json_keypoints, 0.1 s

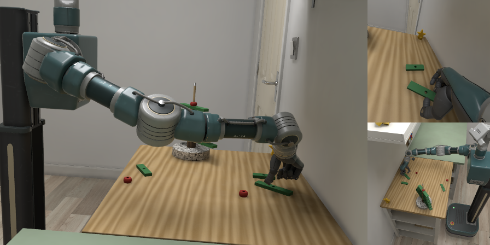R 692 -68 25, -21 16 -96, 62 79 0, 22, tips 16 21 106, 17 73 108, 6 43 74, -10 40 66, -21 39 60. Base. Camera 470 -1115 409, -5 98 -21, 100 6 5
{"arm": {"points": [716.9, -87.1, 140.8, 679.0, -84.1, 25.1, 704.9, -51.2, 25.0], "thumb": [16.3, 21.1, 106.3], "index": [16.7, 72.6, 107.6], "middle": [6.4, 43.3, 74.1], "ring": [-10.1, 40.3, 66.0], "little": [-21.3, 39.3, 59.6]}, "base": [0.0, 0.0, 0.000]}

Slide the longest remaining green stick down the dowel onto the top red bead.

{"arm": {"points": [717.3, -85.1, 137.5, 679.2, -82.2, 21.7, 705.4, -48.9, 21.7], "thumb": [16.2, 20.9, 106.2], "index": [16.8, 73.0, 107.8], "middle": [6.5, 44.0, 73.5], "ring": [-10.2, 40.5, 65.4], "little": [-21.0, 39.3, 59.7]}, "base": [0.2, 0.1, 0.000]}
